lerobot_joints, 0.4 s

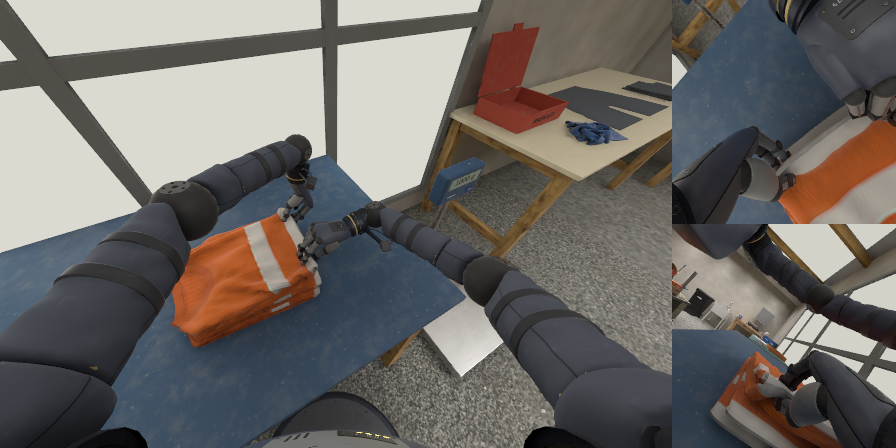R joints 55 14 -71 55 141 -75 -100, 478 76 879, -31 64 -71, -31 64 71, 3, tips 16 39 123, 22 58 126, 5 56 126, -10 43 56, -22 42 51. L joints 80 6 -92 37 82 -87 -33, 627 147 878, -30 64 -71, -31 64 70, 2, tips 17 -38 124, 25 -56 126, 3 -53 124, -10 -43 56, -22 -42 51. Torso joints 700. Base. Head 0 48. Camera 129 0 1409, 67 0 -74, 0 -100 0
{"right_j1.pos": 54.6, "right_j2.pos": 13.7, "right_j3.pos": -70.5, "right_j4.pos": 55.2, "right_j5.pos": 141.1, "right_j6.pos": -75.4, "right_j7.pos": -100.3, "right_grip.pos": 3, "right_thumb_x.pos": 15.9, "right_thumb_y.pos": 39.1, "right_thumb_z.pos": 123.3, "right_index_x.pos": 22.3, "right_index_y.pos": 57.9, "right_index_z.pos": 125.6, "right_middle_x.pos": 5.3, "right_middle_y.pos": 56.3, "right_middle_z.pos": 125.7, "right_ring_x.pos": -10.2, "right_ring_y.pos": 42.9, "right_ring_z.pos": 55.8, "right_little_x.pos": -22.0, "right_little_y.pos": 41.9, "right_little_z.pos": 50.9, "left_j1.pos": 80.1, "left_j2.pos": 5.7, "left_j3.pos": -91.7, "left_j4.pos": 36.5, "left_j5.pos": 81.8, "left_j6.pos": -86.9, "left_j7.pos": -32.7, "left_grip.pos": 2, "left_thumb_x.pos": 16.9, "left_thumb_y.pos": -37.6, "left_thumb_z.pos": 124.4, "left_index_x.pos": 25.1, "left_index_y.pos": -56.2, "left_index_z.pos": 125.9, "left_middle_x.pos": 2.9, "left_middle_y.pos": -53.4, "left_middle_z.pos": 124.3, "left_ring_x.pos": -10.1, "left_ring_y.pos": -42.9, "left_ring_z.pos": 55.8, "left_little_x.pos": -21.8, "left_little_y.pos": -41.6, "left_little_z.pos": 50.7, "t1.pos": 699.8, "forward.pos": 0.0, "left.pos": 0.0, "turn_left.pos": 0.0, "pan.pos": -0.1, "tilt.pos": 48.1}

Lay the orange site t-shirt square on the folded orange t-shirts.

{"right_j1.pos": 54.5, "right_j2.pos": 13.7, "right_j3.pos": -70.5, "right_j4.pos": 55.2, "right_j5.pos": 141.1, "right_j6.pos": -75.4, "right_j7.pos": -100.4, "right_grip.pos": 29, "right_thumb_x.pos": 15.0, "right_thumb_y.pos": 24.1, "right_thumb_z.pos": 124.1, "right_index_x.pos": 23.8, "right_index_y.pos": 68.5, "right_index_z.pos": 125.2, "right_middle_x.pos": 6.4, "right_middle_y.pos": 69.4, "right_middle_z.pos": 125.1, "right_ring_x.pos": -10.1, "right_ring_y.pos": 40.8, "right_ring_z.pos": 63.3, "right_little_x.pos": -21.0, "right_little_y.pos": 39.1, "right_little_z.pos": 58.9, "left_j1.pos": 80.1, "left_j2.pos": 5.7, "left_j3.pos": -91.7, "left_j4.pos": 36.5, "left_j5.pos": 81.8, "left_j6.pos": -86.9, "left_j7.pos": -32.7, "left_grip.pos": 29, "left_thumb_x.pos": 14.8, "left_thumb_y.pos": -23.8, "left_thumb_z.pos": 124.4, "left_index_x.pos": 23.9, "left_index_y.pos": -68.9, "left_index_z.pos": 125.0, "left_middle_x.pos": 6.7, "left_middle_y.pos": -69.4, "left_middle_z.pos": 125.2, "left_ring_x.pos": -9.9, "left_ring_y.pos": -40.7, "left_ring_z.pos": 65.9, "left_little_x.pos": -20.9, "left_little_y.pos": -39.5, "left_little_z.pos": 56.3, "t1.pos": 699.8, "forward.pos": 0.0, "left.pos": 0.0, "turn_left.pos": 0.0, "pan.pos": -0.1, "tilt.pos": 48.1}
